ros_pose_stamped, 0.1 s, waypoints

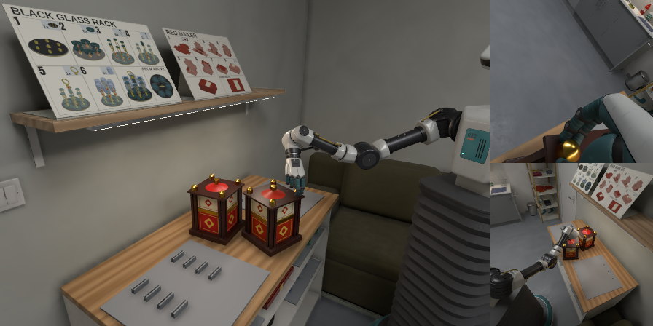R 602 -271 238, 0 0 -100, 25 97 0, 18, tips 16 30 124, 24 61 125, 7 64 125, -10 40 60, -21 39 54. Base. Camera 1091 669 724, -25 -91 -33, -96 27 0
pose: {position: {x: 0.6024, y: -0.2714, z: 0.2382}, orientation: {x: -0.128, y: -0.992, z: -0.001, w: 0.000}}
gripper: {position: 0.0177}
thumb: {thumb_x: 0.0155, thumb_y: 0.0301, thumb_z: 0.1243}
index: {index_x: 0.0241, index_y: 0.0615, index_z: 0.1254}
middle: {middle_x: 0.0067, middle_y: 0.0641, middle_z: 0.1248}
ring: {ring_x: -0.0095, ring_y: 0.0401, ring_z: 0.0596}
little: {little_x: -0.0206, little_y: 0.0393, little_z: 0.0542}
base: {forward: 0.0000, left: 0.0000, turn_left: 0.000}

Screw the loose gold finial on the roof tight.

pose: {position: {x: 0.6031, y: -0.2711, z: 0.2393}, orientation: {x: -0.373, y: -0.928, z: 0.004, w: -0.001}}
gripper: {position: 0.0032}
thumb: {thumb_x: 0.0151, thumb_y: 0.0453, thumb_z: 0.1203}
index: {index_x: 0.0231, index_y: 0.0565, index_z: 0.1234}
middle: {middle_x: 0.0057, middle_y: 0.0591, middle_z: 0.1228}
ring: {ring_x: -0.0095, ring_y: 0.0410, ring_z: 0.0569}
little: {little_x: -0.0209, little_y: 0.0403, little_z: 0.0515}
base: {forward: 0.0001, left: 0.0003, turn_left: 0.000}
